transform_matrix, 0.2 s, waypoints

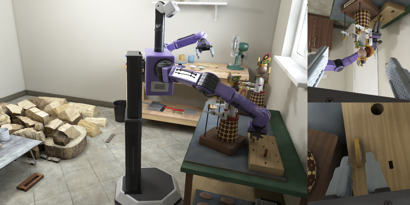R 575 -381 104, 22 52 -83, 92 -38 0, 24. L 421 217 465, -1 -81 -58, 98 -11 14, 94. Base. Camera -114 -1582 750, 8 94 -34, 100 -8 3
right matrix: 0.315 0.924 0.219 0.575 0.763 -0.383 0.521 -0.381 0.565 0.003 -0.825 0.104; gripper: 0.024
left matrix: 0.183 0.983 -0.008 0.421 0.572 -0.113 -0.812 0.217 -0.799 0.144 -0.583 0.465; gripper: 0.094
base: 0.000 0.000 0.000

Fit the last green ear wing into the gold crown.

right matrix: 0.313 0.923 0.222 0.580 0.763 -0.384 0.521 -0.368 0.566 0.006 -0.825 0.082
left matrix: 0.191 0.981 -0.009 0.421 0.570 -0.119 -0.813 0.217 -0.799 0.150 -0.582 0.465
